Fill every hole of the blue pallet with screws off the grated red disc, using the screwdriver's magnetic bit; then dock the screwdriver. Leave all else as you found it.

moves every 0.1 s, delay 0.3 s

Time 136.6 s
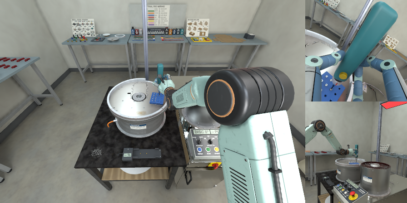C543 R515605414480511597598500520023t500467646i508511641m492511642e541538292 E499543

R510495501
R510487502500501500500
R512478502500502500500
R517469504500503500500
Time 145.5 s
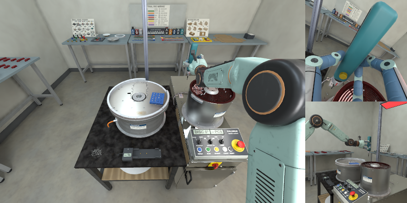C543 R567578425507512599600501493023t500467646i508511641m492511642e556533287 E499543

R549502516500507500500
R543511514500506500500
R532520511501504500500
R517521506501503500500
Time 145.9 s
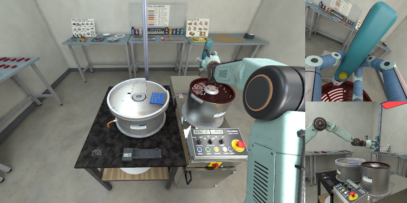C543 R590577433518512598598501482023t500467646i508511641m492511642e563540294 E499543

R505517501
R499509499
hold
R500500500
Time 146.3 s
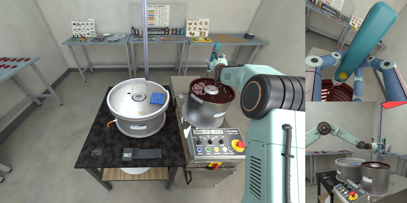C543 R602585437523512597597501476023t500467646i508511641m492511642e567546299 E499543

hold
R500500500
R499505500
R498511500
R499512500
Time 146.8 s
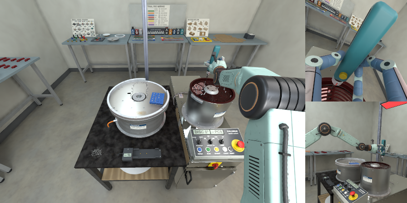C543 R602587437524511596597501476023t500467646i508511641m492511642e567547299 E499543

R500509500
R500505500
hold
hold
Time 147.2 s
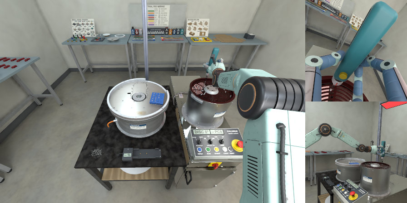C543 R601591437524511597597501476023t500467646i508511641m492511642e567549300 E499543

hold
R500498500
R500493500
R500482500
R498472498500499500500
